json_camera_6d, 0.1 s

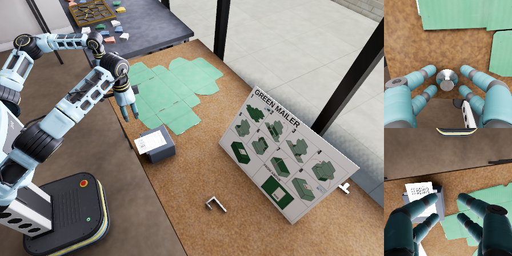R -240 -57 885, 0 62 79, -38 -73 57, 30, tips 19 -23 131, 19 23 131, -19 23 131, -19 -23 131. L -470 -285 1278, 1 62 79, 54 66 -52, 36, tips 19 26 131, 19 -26 131, -19 -26 131, -19 26 131. Base. Camera 1629, -1 -61 -79
{"right": {"position": [-0.240, -0.057, 0.885], "rotation": [-0.924, 0.305, -0.232, -0.383, -0.727, 0.570], "gripper": 0.030, "thumb": [0.019, -0.023, 0.131], "index": [0.019, 0.023, 0.131], "middle": [-0.019, 0.023, 0.131], "ring": [-0.019, -0.023, 0.131]}, "left": {"position": [-0.470, -0.285, 1.278], "rotation": [0.842, -0.428, 0.329, 0.540, 0.661, -0.522], "gripper": 0.036, "thumb": [0.019, 0.026, 0.131], "index": [0.019, -0.026, 0.131], "middle": [-0.019, -0.026, 0.131], "ring": [-0.019, 0.026, 0.131]}, "base": [0.000, 0.000, 0.000]}

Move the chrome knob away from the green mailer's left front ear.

{"right": {"position": [-0.240, -0.057, 0.885], "rotation": [-0.924, 0.305, -0.231, -0.383, -0.728, 0.569], "gripper": 0.030, "thumb": [0.019, -0.023, 0.131], "index": [0.019, 0.023, 0.131], "middle": [-0.019, 0.023, 0.131], "ring": [-0.019, -0.023, 0.131]}, "left": {"position": [-0.469, -0.286, 1.280], "rotation": [0.842, -0.430, 0.326, 0.540, 0.665, -0.516], "gripper": 0.026, "thumb": [0.019, 0.021, 0.131], "index": [0.019, -0.021, 0.131], "middle": [-0.019, -0.021, 0.131], "ring": [-0.019, 0.021, 0.131]}, "base": [0.000, 0.000, 0.000]}
